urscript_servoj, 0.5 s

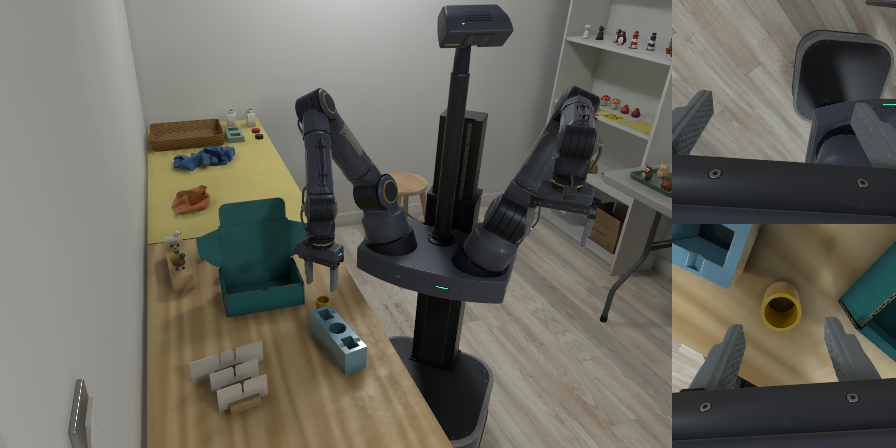R joints 14 24 22 110 -35 56 34, 420 -214 103, 0 0 -100, -8 -100 0, 62. L joints 3 -12 1 99 -20 92 -3, 304 326 319, 0 0 -100, 0 -100 0, 110. Torso joints 470. Base. Camera 1485 307 917, -80 -36 -47, -41 91 1
servoj([0.2492, 0.4131, 0.3902, 1.9166, -0.6165, 0.9798, 0.5852]) # right
rq_move(111) # right
servoj([0.0508, -0.2050, 0.0179, 1.7299, -0.3458, 1.6036, -0.0468]) # left
rq_move(0) # left
set_torso([0.470])
set_base([0.000, 0.000, 0.0000])

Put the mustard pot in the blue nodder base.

servoj([0.2350, 0.5154, 0.3244, 1.9700, -0.7124, 0.8375, 0.6647]) # right
servoj([0.0508, -0.2060, 0.0179, 1.7305, -0.3458, 1.6038, -0.0470]) # left
set_base([0.000, 0.000, 0.0006])
